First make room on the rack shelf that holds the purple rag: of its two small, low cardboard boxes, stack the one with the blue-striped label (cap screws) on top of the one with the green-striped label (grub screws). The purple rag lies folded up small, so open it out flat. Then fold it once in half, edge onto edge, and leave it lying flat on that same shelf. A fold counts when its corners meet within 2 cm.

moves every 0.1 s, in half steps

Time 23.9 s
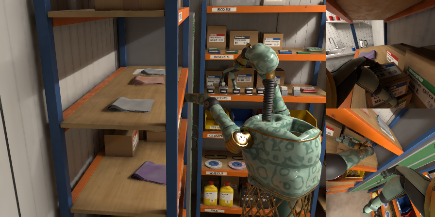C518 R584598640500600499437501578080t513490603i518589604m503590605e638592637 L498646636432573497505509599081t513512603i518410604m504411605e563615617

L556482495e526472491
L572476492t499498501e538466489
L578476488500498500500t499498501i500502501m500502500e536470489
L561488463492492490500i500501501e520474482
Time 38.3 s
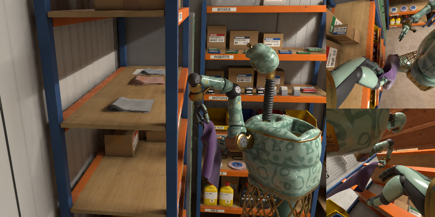C518 R581679629443526422486403478060t513503605i518575605m504575605e655672682 L551623577551575457541435436000t515465602i518452604m504452604e583594597

hold
hold
hold
hold
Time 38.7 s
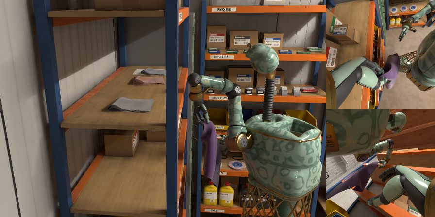C518 R581679629443526422486403478060t513503605i518575605m504575605e655672682 L551623577551575457541435436000t515465602i518452604m504452604e583594597

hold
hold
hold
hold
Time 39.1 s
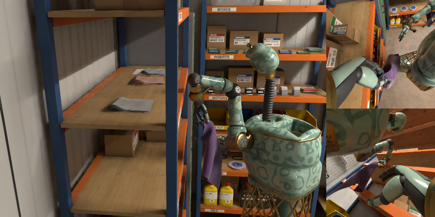C518 R581679629443526422486403478060t513503605i518575605m504575605e655672682 L551623577551575457541435436000t515465602i518452604m504452604e583594597

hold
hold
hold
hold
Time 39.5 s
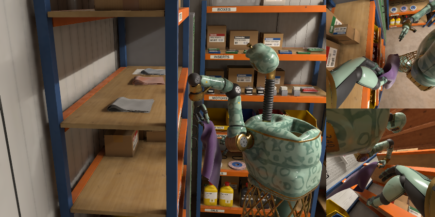C518 R581679629443526422486403478060t513503605i518575605m504575605e655672682 L551623577551575457541435436000t515465602i518452604m504452604e583594597

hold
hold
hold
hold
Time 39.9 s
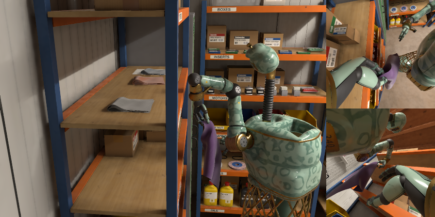C518 R581679629443526422486403478060t513503605i518575605m504575605e655672682 L551623577551575457541435436000t515465602i518452604m504452604e583594597

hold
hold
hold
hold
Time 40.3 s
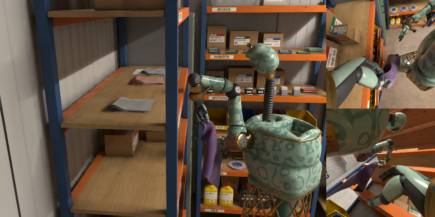C518 R581679629443526422486403478060t513503605i518575605m504575605e655672682 L551623577551575457541435436000t515465602i518452604m504452604e583594597

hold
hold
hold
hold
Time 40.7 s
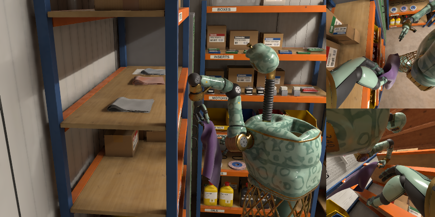C518 R581679629443526422486403478060t513503605i518575605m504575605e655672682 L551623577551575457541435436000t515465602i518452604m504452604e583594597

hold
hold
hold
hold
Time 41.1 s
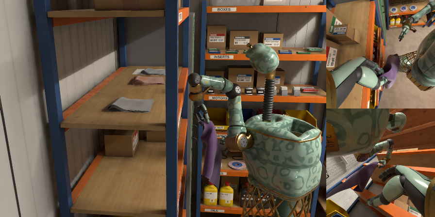C518 R581679629443526422486403478060t513503605i518575605m504575605e655672682 L551623577551575457541435436000t515465602i518452604m504452604e583594597

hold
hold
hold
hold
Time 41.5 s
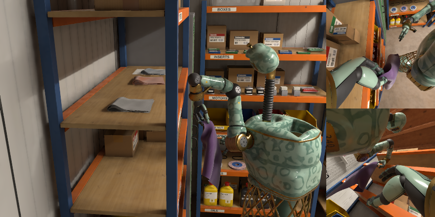C518 R581679629443526422486403478060t513503605i518575605m504575605e655672682 L551623577551575457541435436000t515465602i518452604m504452604e583594597

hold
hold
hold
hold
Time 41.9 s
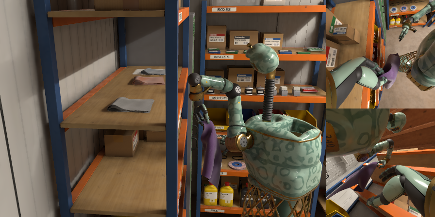C518 R581679629443526422486403478060t513503605i518575605m504575605e655672682 L551623577551575457541435436000t515465602i518452604m504452604e583594597

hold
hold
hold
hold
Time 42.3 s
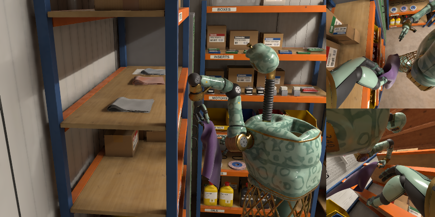C518 R581679629443526422486403478060t513503605i518575605m504575605e655672682 L551623577551575457541435436000t515465602i518452604m504452604e583594597

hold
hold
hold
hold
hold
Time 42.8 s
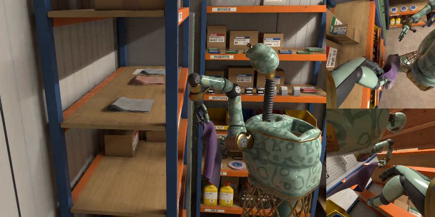C518 R581679629443526422486403478060t513503605i518575605m504575605e655672682 L551623577551575457541435436000t515465602i518452604m504452604e583594597

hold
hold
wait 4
R492506496488494486500m500499500
R482514493475488473500t500505500i500497500m500498500
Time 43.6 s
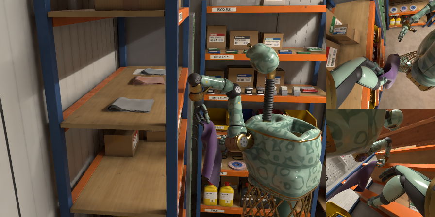C518 R580680629445525420483403482059t513503605i518575605m504575605e654673682 L552623577551575457541435436000t515465602i518452604m504452604e583594597

R478518491471484467500t500501500i500499500m500499500
R478518493469484463500t500507500i500495500m500497500
R478518493467484463500t500499500i500500499m500501500
R478518491467484463500i500501500m500499500
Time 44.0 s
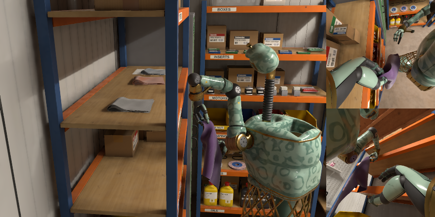C518 R574684627464515408455411503053t513507605i518572605m504573605e646675679 L551623577551575457541435436000t515465602i518452604m504452604e583594597

R478518491469484463500t500498500i500502500m500501500
R480518491469484463500t500499500i500499500
R480518493469484463500t500504500i500496500m500498500
R480520493469484463500t500501500i500499500m500499500
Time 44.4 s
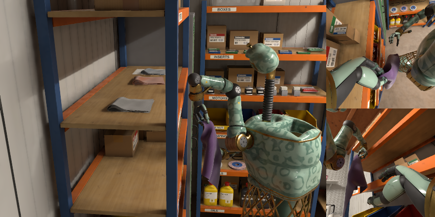C518 R570688625478499402431430516053t513507605i518572605m504573605e639678675 L551623577551575457541435436000t515465602i518452604m504452604e583593597

R480520491467484463500t500503500i500497500m500498500
R480518491467484463500t500500499i500501500
R480518489469484463500t500502500i500498500
R479518483469484463500t500499500i500500501
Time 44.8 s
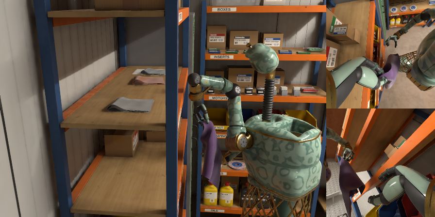C518 R564692623488479403412457520050t513508605i518571605m504572605e632681669 L551623577551575457541435436000t515465602i518452604m504452604e583594597

R481514475469486461500i500501500
R481508467469486461500t500499500i500501500
R483504456467484463500
R483502450467484463500
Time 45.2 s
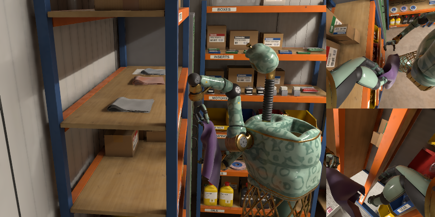C518 R560693615491458410402489515052t513507605i518571605m504572605e628683663 L551623577551575457541435436000t515465602i518452604m504452604e583594597

R482500444469484463500t500504500i500497500m500498500
R484498442471484465500t500499500i500501500m499500500
R489496450473486469500t500504500i500497500m500498500
R491496462479490475500t500499500i500501500m500500499
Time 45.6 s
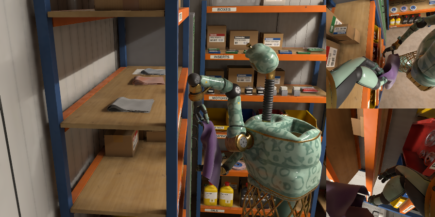C518 R556692605488443419401515504049t513508605i518571605m503571605e624685657 L551623577551575457541435436000t515465602i518452604m504452604e583594597

R497498480490496486500m501500500
Ri500501500m500501500
R504498500500500500500
hold
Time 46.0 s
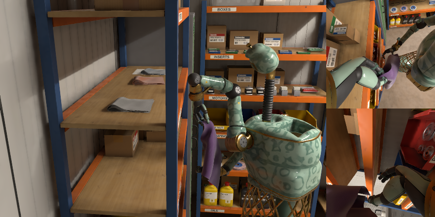C518 R555692602486440421402521501050t513508605i518571605m503571605e624685656 L551623577551575457541435436000t515465602i518452604m504452604e584594597

hold
R499486482t500503500i500497500m500497500
R497470462t500504500m500499500
R497466456t500502500m500497500
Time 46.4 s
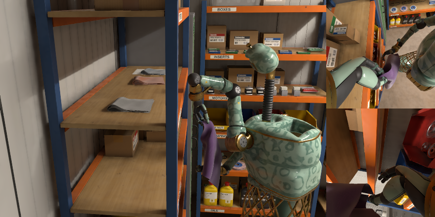C518 R554687597486440421402521501046t513510605i518568605m503569605e623685655 L551623577551575457541435436000t515465602i518452604m504452604e583594597

R497466456t500504500i500495500m500495500
R497466458t500504500i500495500
R499470464i500495500m500495500
R501484480t500501500i500498500m500499500
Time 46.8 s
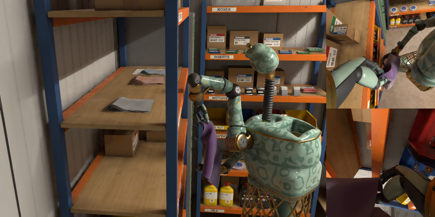C518 R552681589486440421402521501037t513514605i518563606m504564605e622685653 L551623577551575457541435436000t515465602i518452604m504452604e584594597

R502494494t500508499i500495499m500497500
Rt500503500i500498500m500499500
Rt500508499i500494499m500497500
Rt500504500i500496500m500495500
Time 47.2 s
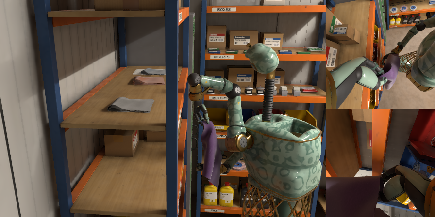C518 R552681589486440421402521501027t513520604i518558605m504561605e621685652 L551623577551575457541435436000t515465602i518452604m504452604e584594597

Rt500504500i500496500
Rt500503500i500497500m500495500
Rt500503500i500496500m500495500
Rt500503500i500496500m500495500
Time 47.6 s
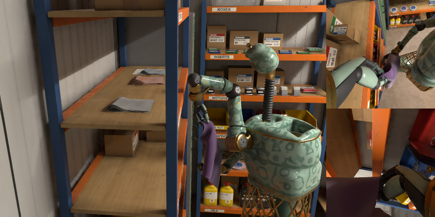C518 R552681589486440421402521501019t513523604i517555605m504556605e621685652 L551623577551575457541435436000t515465602i518452604m504452604e584594597

Rt500503500i500496500m500495500
Rt500504500i500496500m500495500
Rt499504500i500496500m500495500
Rt499504500i500496500m500495500
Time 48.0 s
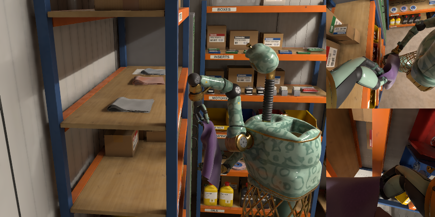C518 R552681589486440421402521501008t513528604i517549605m504549605e621685652 L551623577551575457541435436000t515465602i518452604m504452604e584594597

Rt500504500i500496500m500495500
Rt500504500i500496500m500495500
Rt500504500i500495500m500495500
Rt500504500i500495500m500495500
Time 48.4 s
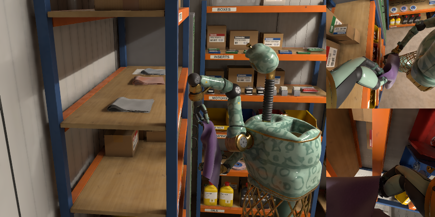C518 R552681589486440421402521501000t513531605i518545606m504543606e621685652 L551623577551575457541435436000t515465602i518452604m504452604e584594597

Rt500505500i500495499m500495500
Rt500506499i500494498m500495499
Rt500507499i500497499m500498499
Rt501512496i499493498m500496498
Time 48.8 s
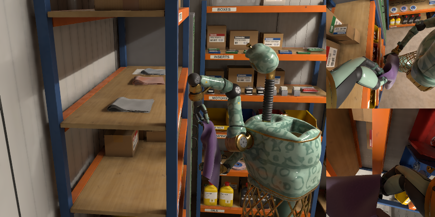C518 R552681589486440421402521501000t512531606i518543606m503541606e621685652 L551623577551575457541435436000t515465602i518452604m504452604e584594597

Rt502519492i498488495m501493496
Rt503523490i498485493m501491495
hold
hold
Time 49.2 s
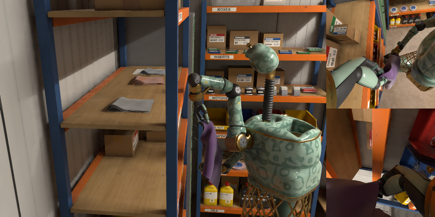C518 R552681589486440421402521501000t512532605i518541605m504540605e621685652 L551623577551575457541435436000t515465602i518452604m504452604e584594597

hold
hold
R506500500
hold
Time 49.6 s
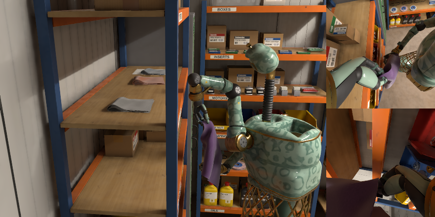C518 R552681589486440421402521501000t512532605i519540605m504540605e622685652 L551623577551575457541435436000t515465602i518452604m504452604e584594597

hold
hold
hold
hold
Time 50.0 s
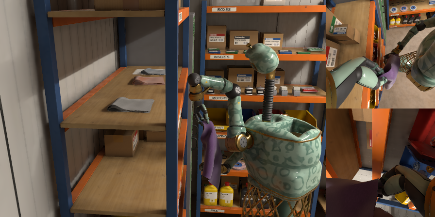C518 R553681589486440421402521501000t512532605i519540605m504540605e622686652 L551623577551575457541435436000t515465602i518452604m504452604e584594597

hold
hold
hold
hold
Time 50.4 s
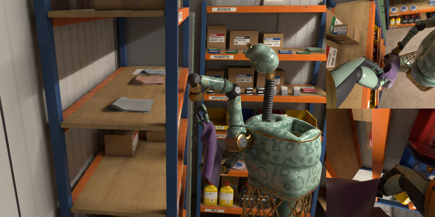C518 R553681589486440421402521501000t512532605i519540605m504540605e622685652 L551623577551575457541435436000t515465602i518452604m504452604e584594597

hold
hold
hold
hold
hold
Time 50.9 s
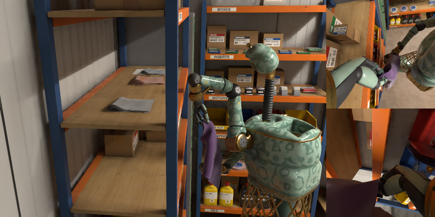C518 R553681589486440421402521501000t512532605i519540605m504540605e622685652 L551623577551575457541435436000t515465602i518452604m504452604e584594597

hold
hold
hold
R504498502502502502500 L504500496
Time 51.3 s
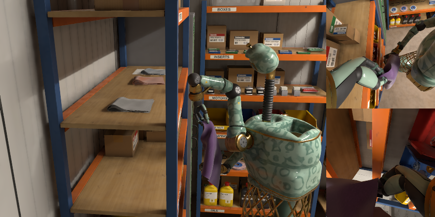C518 R553681589486440421402521501000t512532605i519540605m504540605e622685652 L551623577551575457541435436000t515465602i518452604m504452604e584594597

R502492506512508512500 L500502486502496504500
R500484508525514519500 L495504474506492510500
R498480510531518523500 L491508466508490512500
R498480512533518527500 L489510460508490514500
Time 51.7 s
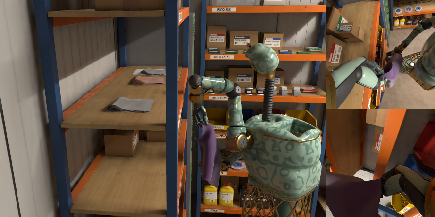C518 R552679590485451414401508513000t512532605i519540605m504540605e623685655 L549625573549579463548440436000t515465602i518452604m504452604e583592594

R500480512535520529500 L487508458508490516500e487492480
R500480512535522527500 L487508460510488516500e482496485
R498480512533520527500 L489510462510488514500e478498487
R498480512533520529500 L489512462508488514500e476498487
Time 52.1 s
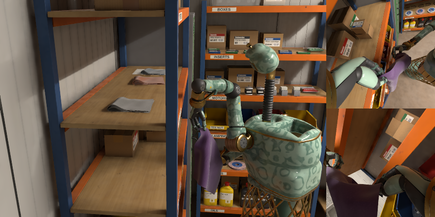C518 R551675593479472406405482526000t512533605i519540605m504540605e625686657 L546627564543587474560451436000t515465602i518452604m504452604e580591590

R500478510535520529500 L487514462508488514500e476500487
R500480510535520527500 L487514462508488516500e474500485
R498480510533520527500 L487516462508488516500e474500485
R498478508535520527500 L489518464508488514500e472500485
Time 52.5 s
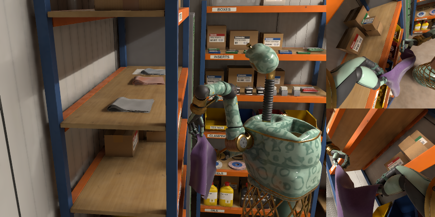C518 R549671595469492405416455532000t512533605i519540605m504540605e627687658 L541631556535592484570463439000t515465602i518452604m504452604e576590586

R496480504535520527500 L489522464508486514500e472502485
R494482502535520527500 L487524466506486514500e472504485
R492482500537518527500 L485524468506486514500e470506485
R492480500537518525500 L485526468506486514500e469506483
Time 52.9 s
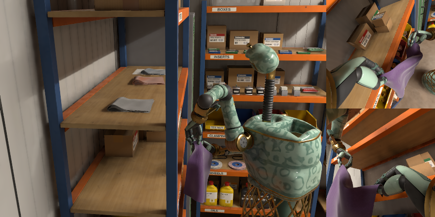C518 R546668596455510412433431527000t512533605i519540604m504540605e627688656 L537636549526596494580475445000t514465602i518452605m504452604e570591582

R492482498537518525500 L487528468506486516500e469508481
R492482496537518527500 L487530470506486516500e469508481
R490482496537518527500 L487530470506486514500e475506477
R490484498537518525500 L487530470506488514500e475508475
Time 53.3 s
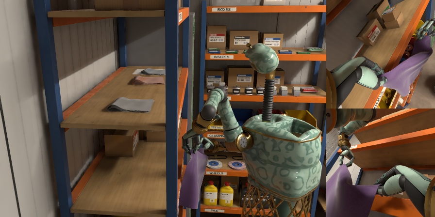C518 R543664596440524424451414512000t512533605i519539604m504540605e625688654 L533643542516599501588487454000t514465602i518452605m504452604e564592578

R492484498537518525500 L489528472506488514500e471512477
R492484496535518525500 L489526476504488512500e469514479
R492486496531516523500 L493522482504490508500e473512483
R494488498525512519500 L496516486504492506500e480510485
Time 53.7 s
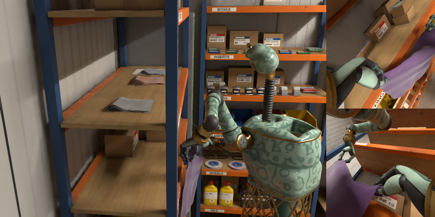C518 R540661596425530440468406493000t512533605i519539604m504540605e623687652 L530649537507600507592496461000t514465602i518452605m504452604e559594573

R500494500514508512500 L500508492
R504498500
R506498500500500500500 L504498500498500502500
hold
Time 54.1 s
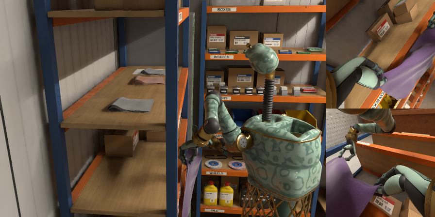C518 R539661596422530445472405488000t512533605i519539604m504540605e623687652 L529650536505600508593498463000t514465602i518452605m504452604e558595572

L504500500500500500500
L504500500
R502500498
hold
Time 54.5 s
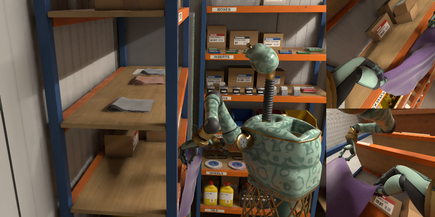C518 R539660596422530445472405488000t512533605i519539604m504540605e623687651 L529650536505600507593498463000t514465602i518452605m504452604e558595572

L506498502
hold
hold
hold
